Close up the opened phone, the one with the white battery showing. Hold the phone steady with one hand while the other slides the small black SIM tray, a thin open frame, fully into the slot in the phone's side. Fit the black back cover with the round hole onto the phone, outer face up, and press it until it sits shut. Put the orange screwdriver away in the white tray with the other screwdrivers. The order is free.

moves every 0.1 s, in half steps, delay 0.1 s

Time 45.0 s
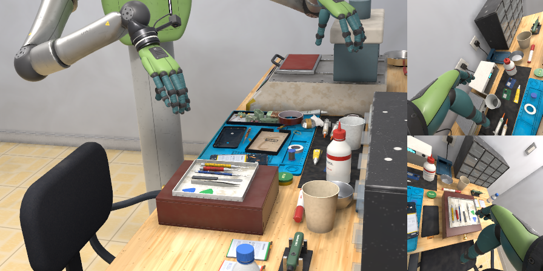C521 R474597561500600499558500418096t515488623i521606624m504606625r487607622l472604602e383579603 L582582608499600501442499582096t515512623i521394624m504394625r487393622l472396602e589570703

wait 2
Li501500500r500511501l500502501
Li502500500m501500500r500542494l502524507
Li502500500m502500500r502563467l506554496
Lr503550448l507560468
Ll505538455
Ll501511465
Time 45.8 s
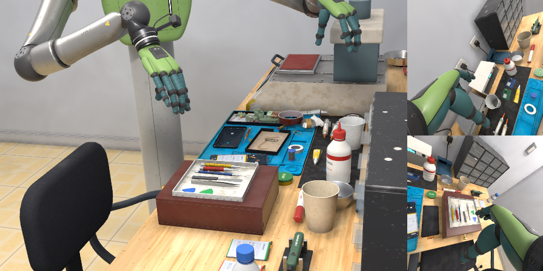C521 R474597561500600499558499418096t515488623i521606624m504606625r487607622l472604602e383579603 L582582608499600501442499582096t515512623i523395624m506394625r489457590l477451597e589570703

Ll500500486
Lr500499495l500499494
hold
Ri501500500r500489501l500498501
Ri502500500m501500500r500458494l502476507
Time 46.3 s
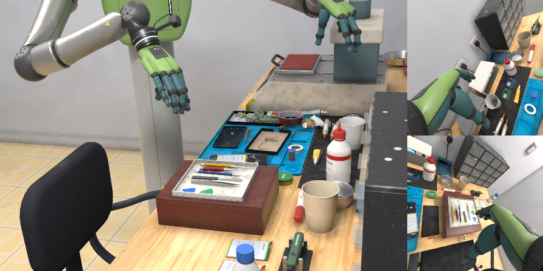C521 R474597561500600499558499418096t515488623i521606624m504606625r487607622l472604602e383579603 L582583608499600501442499582096t515512623i523394624m506394625r490460567l478461560e589570703

Ri502500500m502500500r502437467l506446496
Rm502500500r503450448l507440468
Rl505462455
Rl501489465
Rl500500486
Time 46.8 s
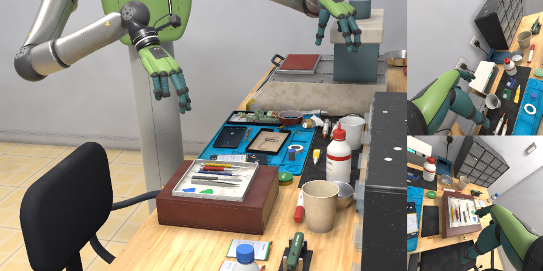C521 R474597561500600499557499418096t515488623i523605624m506606625r490540580l478541586e383579603 L582583608499600501442499582096t515512623i523394624m506394625r490460566l478461560e589570703

Ri500498501r500501495l500501494
R505506511500496500500t500506501i500491501m500494500
R515516527499492498500t500511501i500486501m500488500
R528532551499486498500t500512501i501488500m500488500
R540548572498480499500t500511500i501497500m500488500
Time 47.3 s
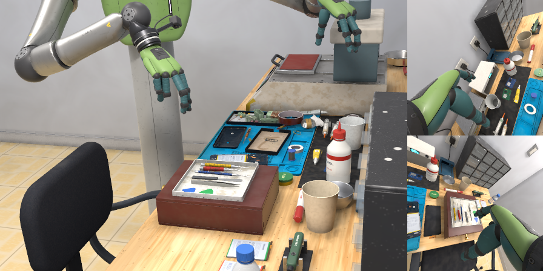C521 R475599563501600499560499420089t515494624i523596626m506600625r490540566l479539560e383580604 L582583608499600501442499582096t515512623i523394624m506394625r490460566l478461560e589570703

R547556587497476497500t500505500i500497500m500495500
R550558590497472497500i499500500m501500500
R551560592497472497500t500510501i500494500m500497500r500500499l500501499
R549560593499474496500t500502500i500498500m500498500
R548558591499474496500t500507500i500498500m500496500
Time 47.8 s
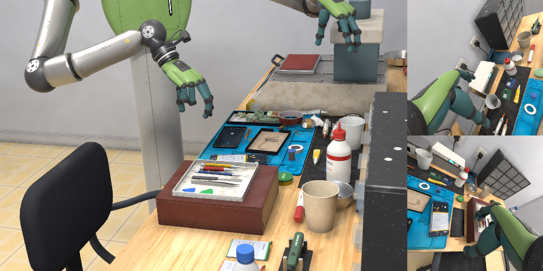C521 R488613585503600497576496435070t515505625i523589626m507591625r490540566l478539560e386590611 L582583608499600501442499582096t515512623i523394624m506394625r490460566l478461560e589570703

R548558591499474496500t500497500i500501500m500499500l501500501e521528525
R548558591497474497500t500497500r500500501
R548558589497474497500m500501500
R546554581499478496500
R539552570499484496500
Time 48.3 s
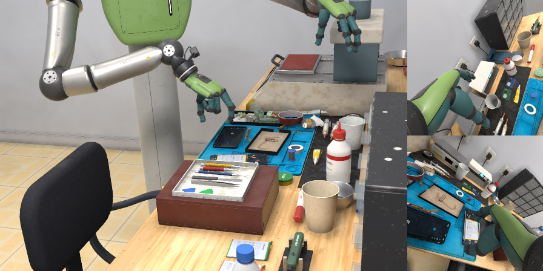C521 R502629610507600496589492456067t515506625i524588626m506588625r490540566l479539560e393599618 L582582608499600501442499582096t515512623i523394624m506394625r490460566l478461560e589570703

R536550565498488494500
R533548562498490494500
R526540551499492496500
R519528534499494498500
R511516520499496498500
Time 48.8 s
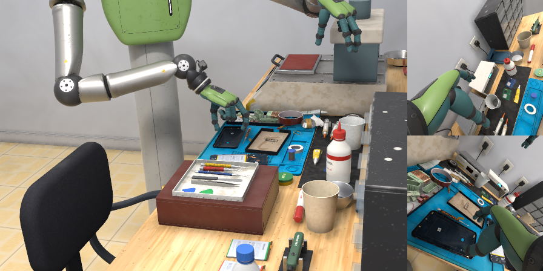C521 R511642627511599496594488467068t515505625i524588626m506588625r490540566l479539560e399606627 L582582608499600501442499582096t515512623i523394624m506394625r490460566l478461560e589570703

R504508507
hold
hold
R500500500
R500504500
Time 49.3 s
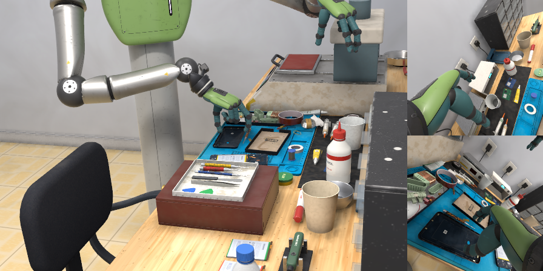C521 R513645629512599496594488469068t515505625i524588626m506588625r490540566l479539560e400607629 L582583608499600501442499582096t515512623i523394624m506394625r490460566l478461560e589570703

R500512500
R501520502
R502524501
R502522501
R500514500
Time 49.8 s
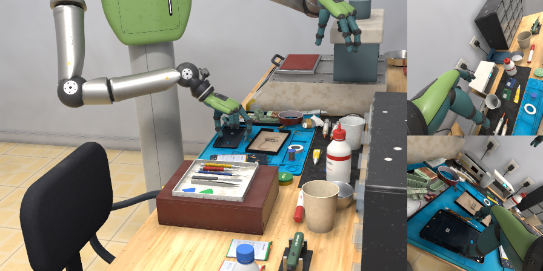C521 R513649630512599496594488469068t515505625i524588626m506588625r490540566l479539560e400608630 L582583608499600501442499582096t515512623i523394624m506394625r490460566l478461560e589570703

R496508501e497496495
R490502503e492496494
R486500504e487500499
R483502506
R481502507
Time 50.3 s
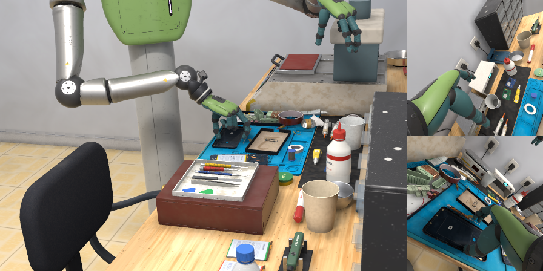C521 R511650630512599496594487469068t515505625i524588626m506588625r490540566l479539560e398608630 L582582608499600501442499582096t515512623i523394624m506394625r490460566l478461560e589570703

R481500505
R485500504
R490502503
R494502502t499495499
hold
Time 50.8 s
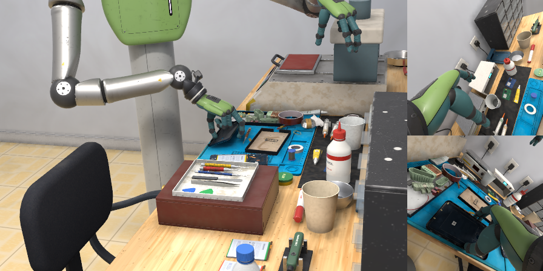C521 R508650631512599496594487469063t516510625i524588626m506588625r490540566l479539560e394608631 L582583608499600501442499582096t515512623i523394624m506394625r490460566l478461560e589570703

Rt499492499
Rt499492500
Rt499491500
Rt499490500
Rt499489499
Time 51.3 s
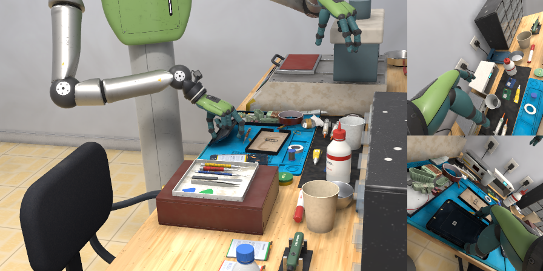C521 R508650631512599496594487469064t515509624i524588626m506588625r490540566l479539560e394608631 L582583608499600501442499582096t515512623i523394624m506394625r490460566l478461560e589570703

Rt499489499
Rt499489499
Rt499488499
hold
Rt499487499
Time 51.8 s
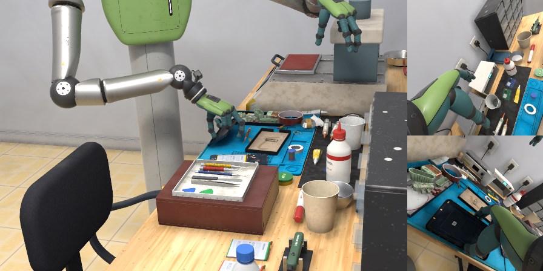C521 R508650631512599496594487469065t515508624i524588626m506588625r490540566l479539560e394608631 L582583608499600501442499582096t515512623i523394624m506394625r490460566l478461560e589570703

hold
Rt499487499
hold
R497506503501498502500t499486498
hold
Rt499485498
Rt500485498
Rt500486498
Rr500500499
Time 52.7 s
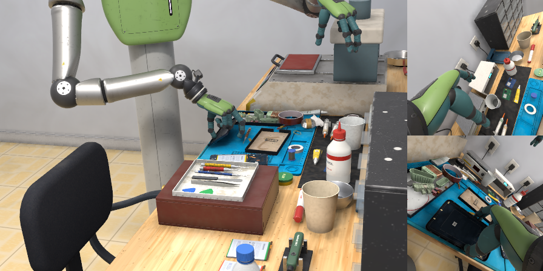C521 R508650631512599496594488469067t515506624i524588626m506588625r490540566l479539560e394608630 L582583608499600501442499582096t515512623i523394624m506394625r490460566l478461560e589570703

R494506502t500488498
Rt501488498
Rt501489498
Rt501490498r499500500
Rt501489499
Rt501489499
Rt501488499
Rt503504501i497493500m498493500
Ri497483500m498484500
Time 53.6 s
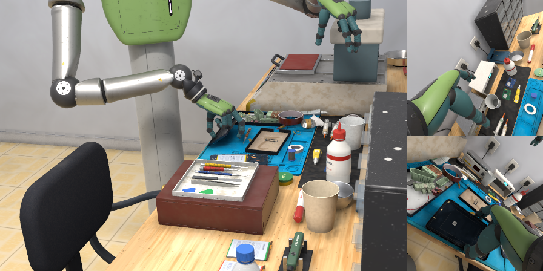C521 R508650631511599496594488469067t515506622i523588626m506588625r489540566l479539560e394608630 L582583608499600501442499582096t515512623i523394624m506394625r490460566l478461560e589570703

Rt502503501m498484500
hold
Ri500494499
Ri501494499
Ri501494499
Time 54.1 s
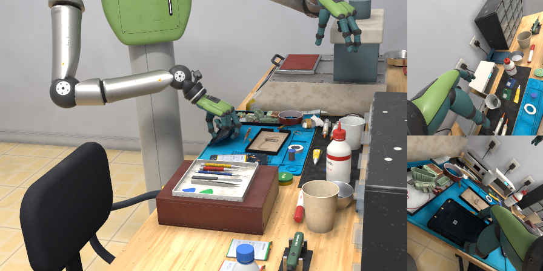C521 R507651632511599496594488469045t517511624i521571625m504571625r489540566l479539560e394608630 L582583608499600501442499582096t515512623i523394624m506394625r490460566l478461560e589570703

hold
Ri500498499
Ri500501500
Ri499504501
hold
Ri499501500
R500500500i500499500
R498496501502500506500i500498500
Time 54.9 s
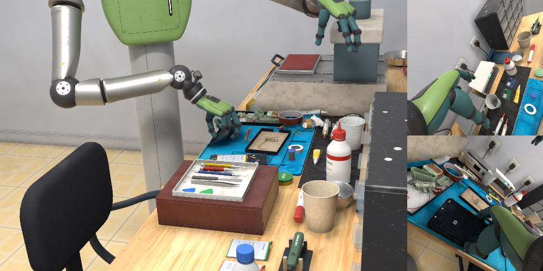C521 R507651632511599496594488469046t517511624i521572626m504571625r489540566l479539560e394608630 L582583608499600501442499582096t515512623i523394624m506394625r490460566l478461560e589570703

R496488501506500515500i501498500
R494480502509500525500i501497499
R492474502511500534500
R492470502512500538500i500499500
R492472502512500538500i500502500
